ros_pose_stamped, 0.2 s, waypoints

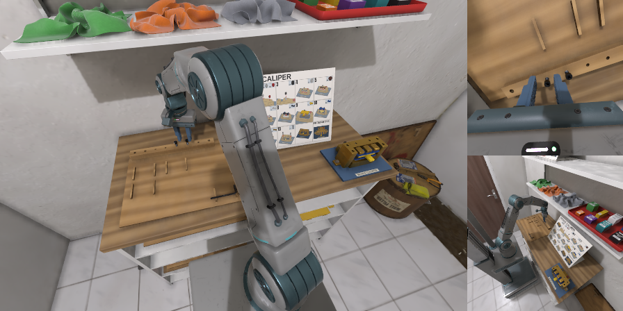R 581 169 91, 0 0 -100, 31 95 0, 29. Base. Head -15 49. Camera 0 130 611, 64 -17 -75, -26 -96 0
pose: {position: {x: 0.5814, y: 0.1686, z: 0.0906}, orientation: {x: -0.157, y: -0.988, z: 0.001, w: 0.002}}
gripper: {position: 0.0286}
base: {forward: 0.0000, left: 0.0000, turn_left: 0.000}
head: {pan: -0.266, tilt: 0.848}

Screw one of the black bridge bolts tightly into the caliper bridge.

pose: {position: {x: 0.5989, y: 0.2022, z: 0.0885}, orientation: {x: -0.148, y: -0.989, z: -0.004, w: 0.002}}
base: {forward: 0.0001, left: 0.0002, turn_left: 0.000}
head: {pan: -0.263, tilt: 0.848}
